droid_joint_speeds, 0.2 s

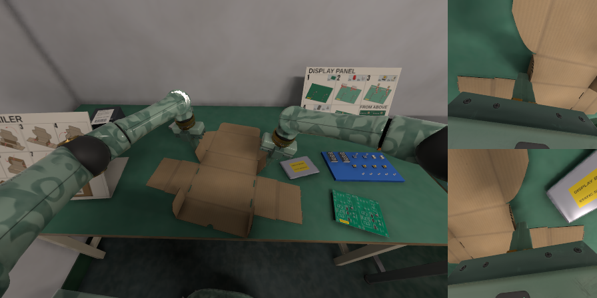R joints 93 24 -106 75 115 -75 79, 564 -116 857, 3 16 -99, -14 -98 -16, 0. L joints 74 22 -66 57 104 -103 55, 606 173 857, -2 -16 -99, -15 -98 16, 0. Torso joints 313. Base. Camera 156 9 1348, 68 7 -73, 11 -99 0

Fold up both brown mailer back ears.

[0.00, -0.28, -0.05, -0.25, 0.12, 0.18, -0.09, 1.00, -0.03, -0.15, 0.00, 0.03, -0.01, 0.09, 0.12, 1.00, 0.000, 0.000, 0.000, 0.00]
